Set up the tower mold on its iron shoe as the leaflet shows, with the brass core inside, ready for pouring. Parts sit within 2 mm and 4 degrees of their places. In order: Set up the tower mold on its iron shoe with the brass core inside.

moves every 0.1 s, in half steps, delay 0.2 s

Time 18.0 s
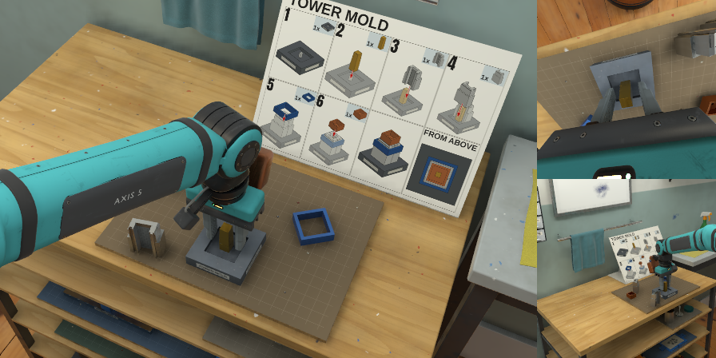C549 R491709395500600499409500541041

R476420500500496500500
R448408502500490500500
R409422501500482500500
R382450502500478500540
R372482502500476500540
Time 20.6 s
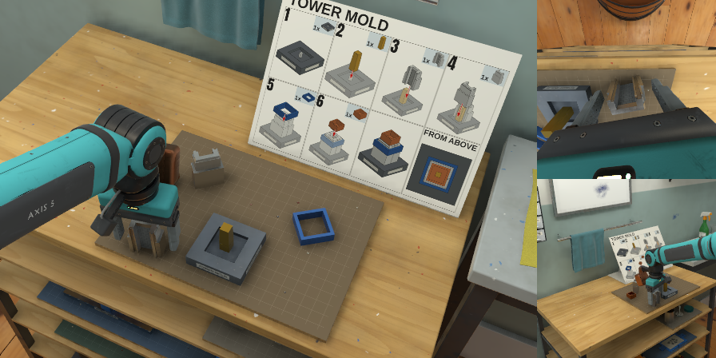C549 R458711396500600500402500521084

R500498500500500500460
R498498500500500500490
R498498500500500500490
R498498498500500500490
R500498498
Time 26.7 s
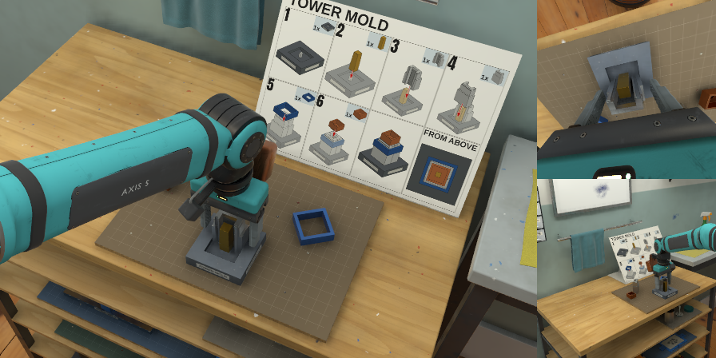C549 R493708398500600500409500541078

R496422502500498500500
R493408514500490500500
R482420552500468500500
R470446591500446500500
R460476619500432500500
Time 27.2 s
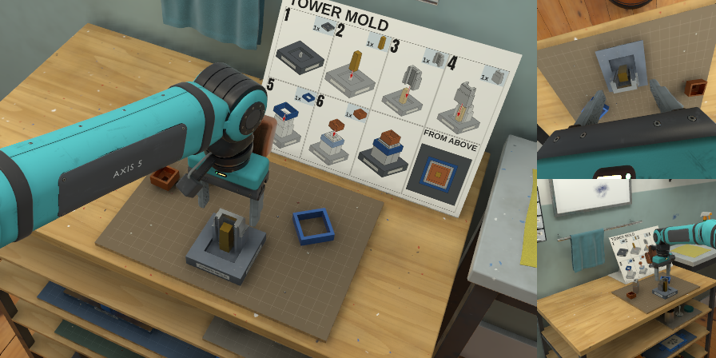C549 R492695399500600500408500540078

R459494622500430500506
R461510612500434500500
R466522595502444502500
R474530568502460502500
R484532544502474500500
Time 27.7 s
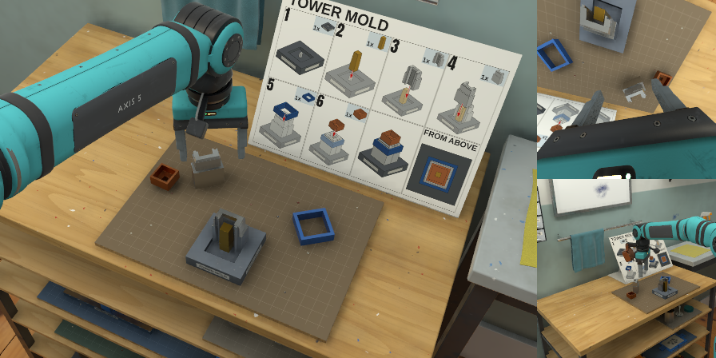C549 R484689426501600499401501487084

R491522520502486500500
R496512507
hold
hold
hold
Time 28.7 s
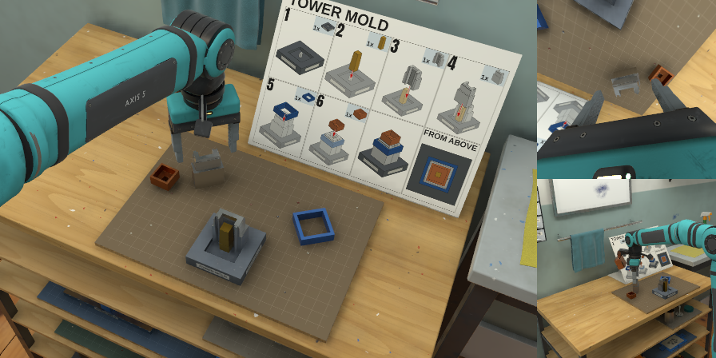C549 R481700434500600500404500471084

R498542499
R499520498
hold
hold
R498498499500500500460
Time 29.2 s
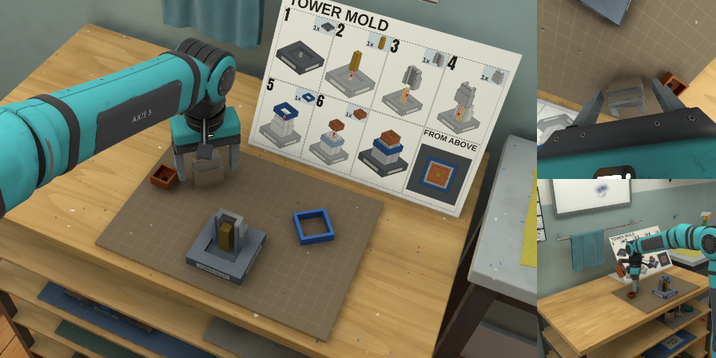C549 R481711434500600500404500471084

R498498499500500500460
R498498499500500500460
R499496498500500500460
R499496498500500500490
R501496498500500500490
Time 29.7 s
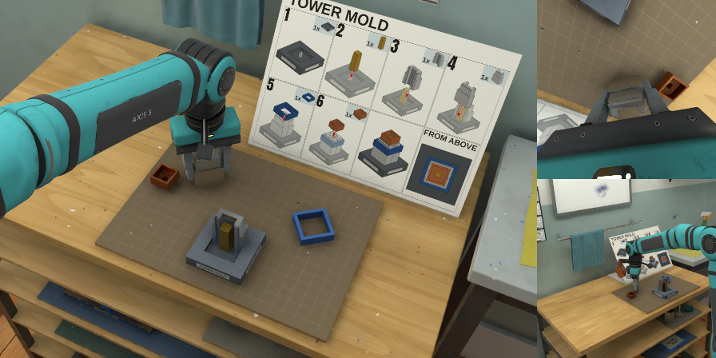C549 R481711434500600500404500471054

R500496500500500500490
hold
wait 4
R499472498
R499444498
R499406496
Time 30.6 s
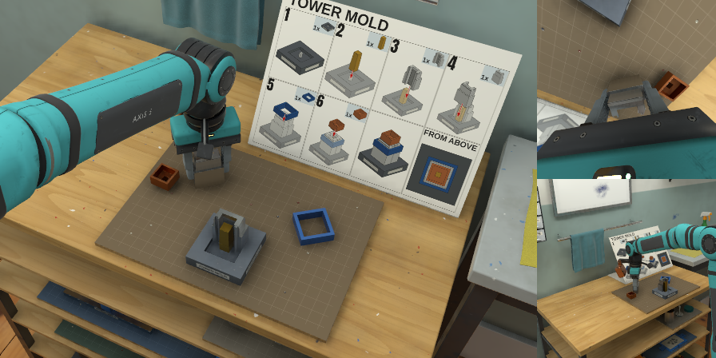C549 R481711434500600500404500471054

R499384489500504500500
R499374462500514500500
R500380431500524500500
R502408395500538500500
R505442370498548500500
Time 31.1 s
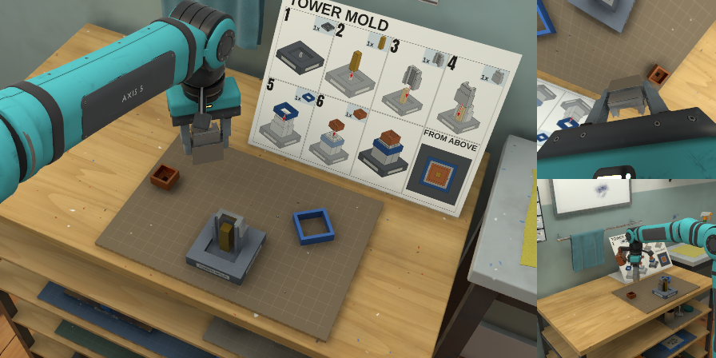C549 R481691431500600500404500474054

R506482357498554500500
R508512354498556500500
R513550368500556498500
R519578387500552498500
R522596428498540498500
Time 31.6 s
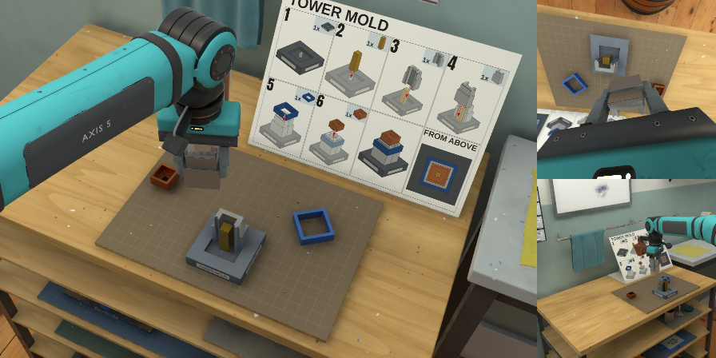C549 R482679402500600500401499511054

R523596466498528501500
R518582498498516501500
R513558510
R506530508
hold
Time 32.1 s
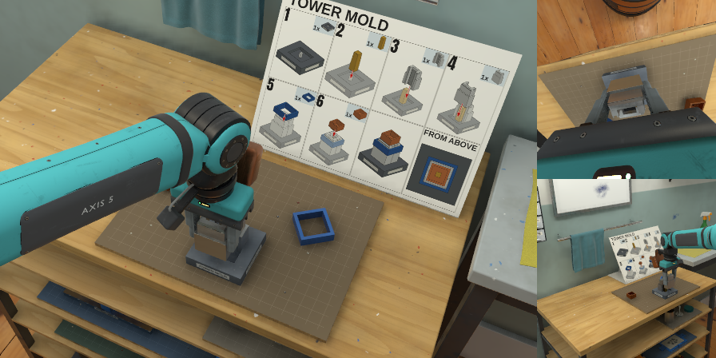C549 R487700387499600500409499541054

hold
R497496499
hold
hold
hold
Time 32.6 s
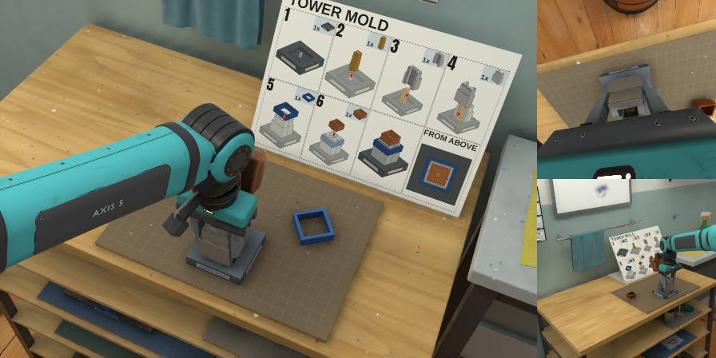C549 R488704389500600500409500541054

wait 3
R500498500
R502500504
R504502509
R503502512
R502500510501500497500
R503500507
hold
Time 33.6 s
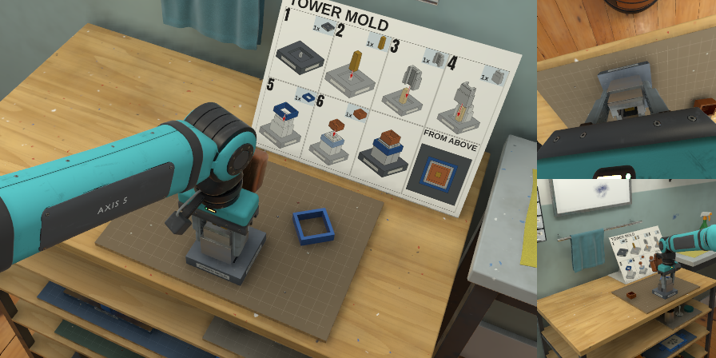C549 R489705390500600500409500541054

hold
R502498499
hold
hold
R500496500499500498500
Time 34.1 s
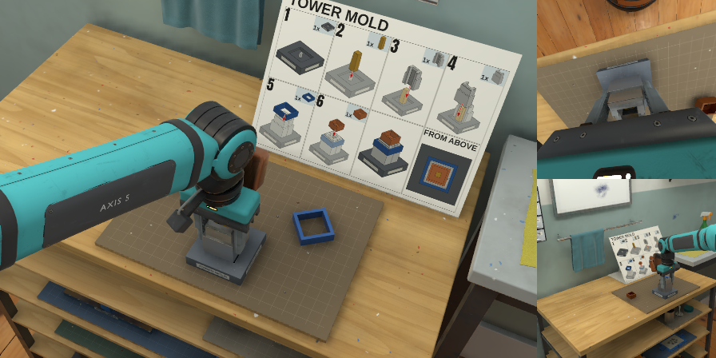C549 R490705391501600500409501541054

R501498502498500496500
R499500503498500495500
R498500501498500495500
R497500499
R496500500
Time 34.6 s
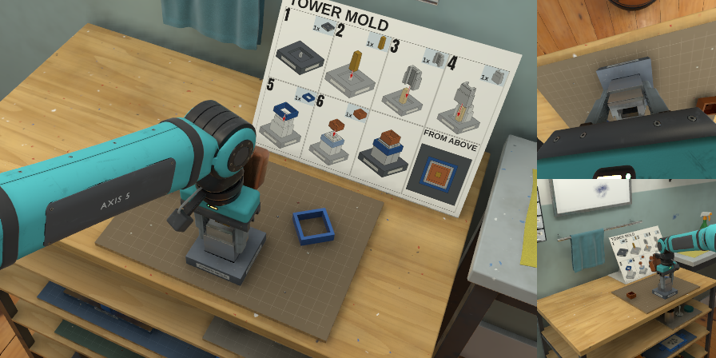C549 R490705392502600499409502541054

hold
R497502499501500502500
R499504498502500504500
R499508498502500505500
R501508497502500505500
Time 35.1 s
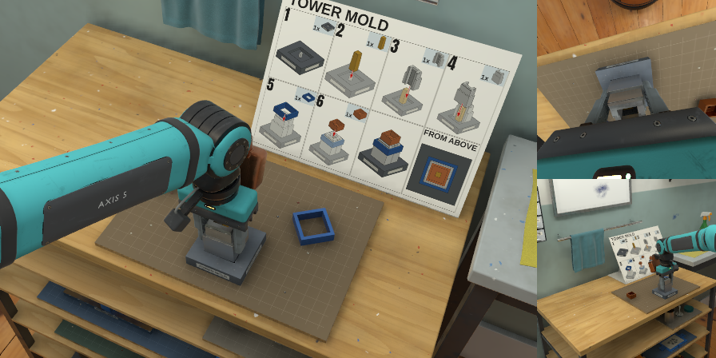C549 R490706392504600499409504541054

hold
hold
hold
R497500499500500500524
hold
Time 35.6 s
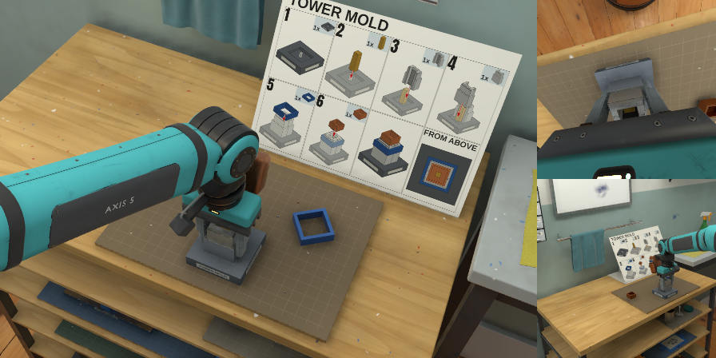C549 R490708392500600500409500541054

hold
hold
R499490498
R499466498
R503436501
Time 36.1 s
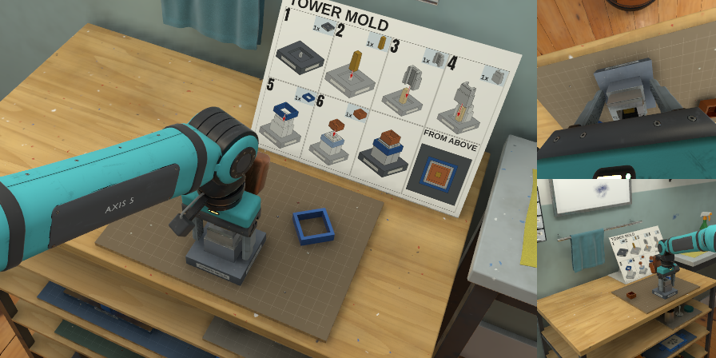C549 R490708392500600500409500541078

R511404504502494499500
R532398512500484500500
R574428529500464500500
R613474545498446501511
R633520553498436501500
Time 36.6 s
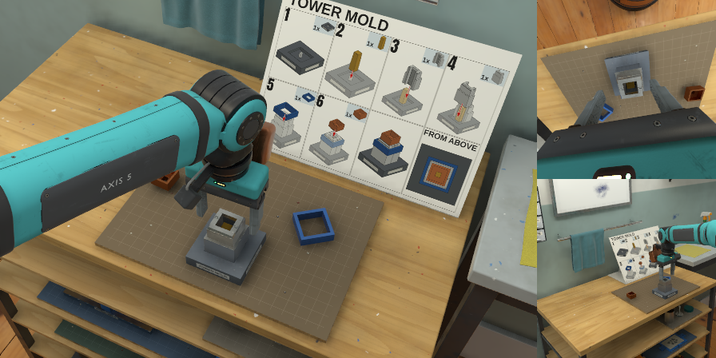C549 R494691393500600501406500535078

R628546549500438500500
R611566542500446498500
R588572533500456498500
R558570522500470498500
R532556513500484498500
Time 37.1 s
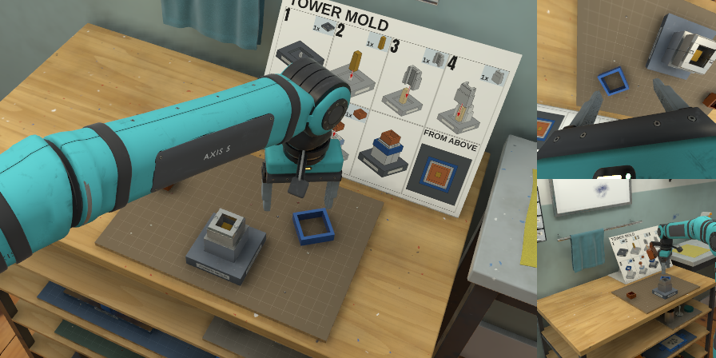C549 R522698405500600500401500489089

R511532504
R502514500
hold
hold
hold
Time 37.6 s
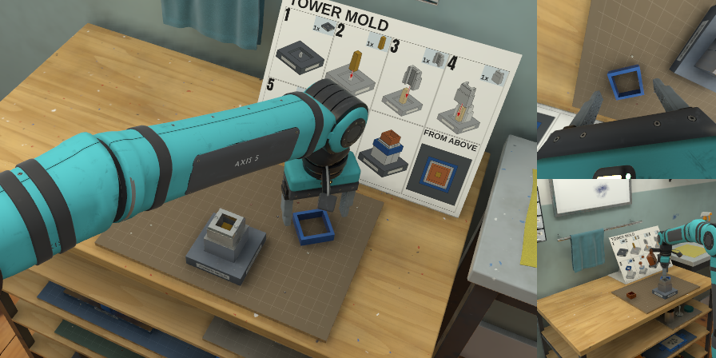C549 R528708407500600500402500479089

R496516499
R496534499
R498542500
R498534500
R498518498
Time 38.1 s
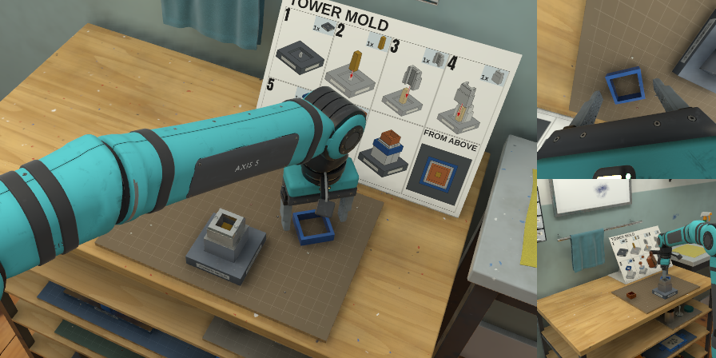C549 R528713407500600500402500479089

R497506497
R498498500502498500500
R498498500502498500460
R498496500500500500460
R498496500500500500460
